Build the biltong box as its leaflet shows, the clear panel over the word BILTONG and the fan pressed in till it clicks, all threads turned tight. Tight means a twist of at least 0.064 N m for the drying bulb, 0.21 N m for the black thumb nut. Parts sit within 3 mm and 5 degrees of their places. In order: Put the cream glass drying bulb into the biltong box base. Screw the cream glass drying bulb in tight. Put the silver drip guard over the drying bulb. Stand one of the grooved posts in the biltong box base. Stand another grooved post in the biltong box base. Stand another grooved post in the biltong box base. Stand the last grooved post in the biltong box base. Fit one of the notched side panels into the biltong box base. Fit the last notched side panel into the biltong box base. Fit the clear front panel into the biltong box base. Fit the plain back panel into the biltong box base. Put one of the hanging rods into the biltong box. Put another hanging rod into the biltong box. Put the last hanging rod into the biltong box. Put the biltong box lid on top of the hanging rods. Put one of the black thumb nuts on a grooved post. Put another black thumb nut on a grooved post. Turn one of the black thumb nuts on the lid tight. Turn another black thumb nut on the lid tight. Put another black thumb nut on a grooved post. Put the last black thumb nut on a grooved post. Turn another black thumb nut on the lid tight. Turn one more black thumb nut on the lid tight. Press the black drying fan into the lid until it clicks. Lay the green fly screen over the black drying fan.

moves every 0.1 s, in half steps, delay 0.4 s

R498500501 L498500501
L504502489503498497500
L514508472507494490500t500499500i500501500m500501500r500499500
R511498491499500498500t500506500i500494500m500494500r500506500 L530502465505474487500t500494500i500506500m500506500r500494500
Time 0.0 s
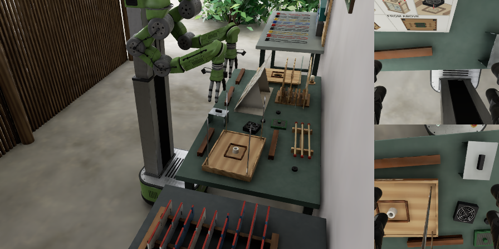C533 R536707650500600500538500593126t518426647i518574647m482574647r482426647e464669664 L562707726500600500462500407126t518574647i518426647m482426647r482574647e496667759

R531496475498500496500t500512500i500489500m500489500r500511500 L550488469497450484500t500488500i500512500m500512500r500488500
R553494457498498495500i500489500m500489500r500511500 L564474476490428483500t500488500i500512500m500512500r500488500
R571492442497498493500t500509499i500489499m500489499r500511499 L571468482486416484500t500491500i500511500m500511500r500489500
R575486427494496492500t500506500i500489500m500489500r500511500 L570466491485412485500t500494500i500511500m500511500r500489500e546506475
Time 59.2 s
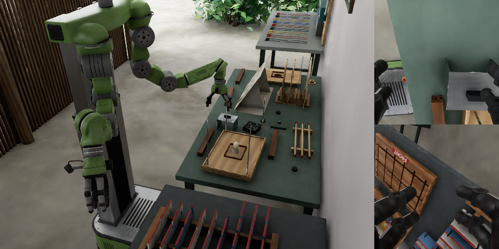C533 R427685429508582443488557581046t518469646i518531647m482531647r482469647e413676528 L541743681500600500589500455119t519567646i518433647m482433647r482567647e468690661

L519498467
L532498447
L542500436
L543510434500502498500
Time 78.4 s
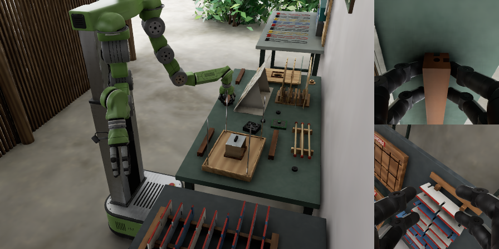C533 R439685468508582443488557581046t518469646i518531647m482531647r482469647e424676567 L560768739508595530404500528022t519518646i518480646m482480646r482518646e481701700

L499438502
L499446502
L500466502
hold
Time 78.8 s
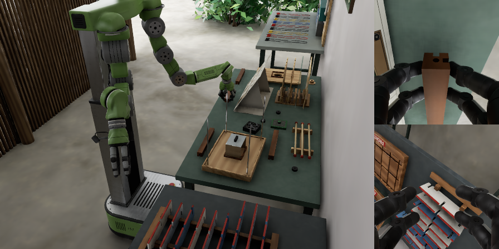C533 R439685468508582443488557581046t518469646i518531647m482531647r482469647e424676567 L560759739509595530404500528021t519517646i518480646m482481646r482518646e481701700

hold
L498500500
hold
hold
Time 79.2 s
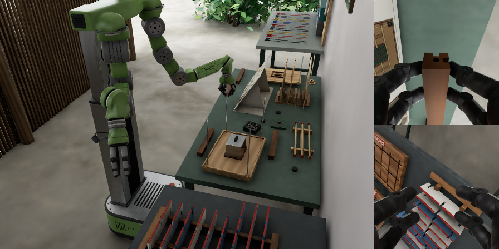C533 R439685468508582443488557581046t518469646i518531647m482531647r482469647e424676567 L560750739509595530404500528021t519517646i518480646m482481646r482518646e481700700

hold
L498498500
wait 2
L502476491506512499500
L508450482512526499500
L516422471517540502500
L518406465521548503500
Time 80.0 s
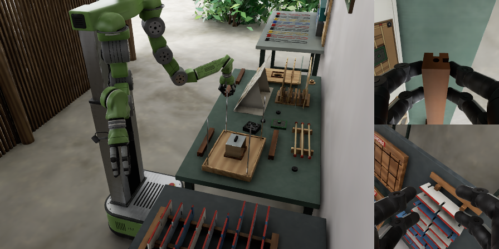C533 R439685468508582443488557581046t518469646i518531647m482531647r482469647e424676567 L560750739508595530404500528021t519517646i518480646m482481646r482518646e481700700

L521398460523554503500
L521396460523556503500
L521394458524558505500
L517398453526560506500
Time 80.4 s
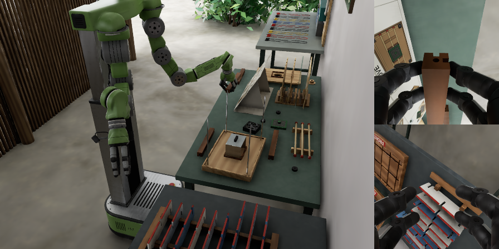C533 R439685468508582443488557581046t518469646i518531647m482531647r482469647e424676567 L563739735515592535412496547021t519517646i518480646m482481646r482518646e480700698

L515400445529564507500
L512406439531566509500
L511406436533570510500
L509408434536572512500
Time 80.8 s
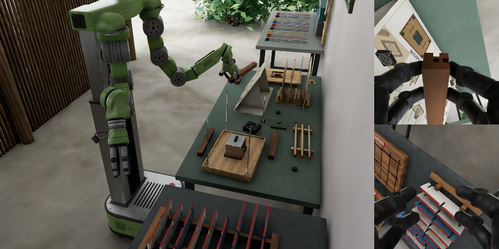C533 R439685468508582443488557581046t518469646i518531647m482531647r482469647e424676567 L567717726529586542438484577021t519517646i518480646m482481646r482518646e481699695

L505412429538576513500
L502418421540578513500
L496422417542580512500
L492428416542580512500
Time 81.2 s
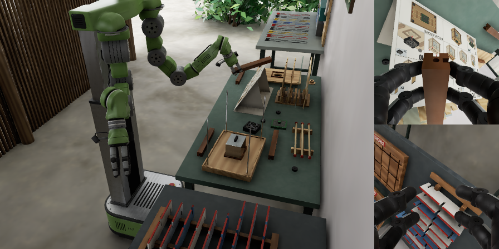C533 R439685468508582443488557581046t518469646i518531647m482531647r482469647e424676567 L571697713544579543481462590021t519517646i518480646m482481646r482518646e482696691

L487434415546582510500
L483440414547584507500
L479444413550584504500
L475446413552582502500e484492483
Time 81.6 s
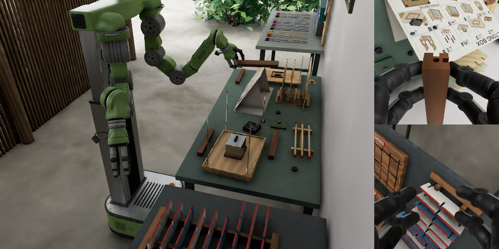C533 R439685467508582443488557581046t518469646i518531647m482531647r482469647e424676567 L571681697559572536533438571021t519517646i518480646m482481646r482518646e483692686

L471452414551580498500e482498486
L468454417552580494500
L465458422555580489500
L462456429556578484500
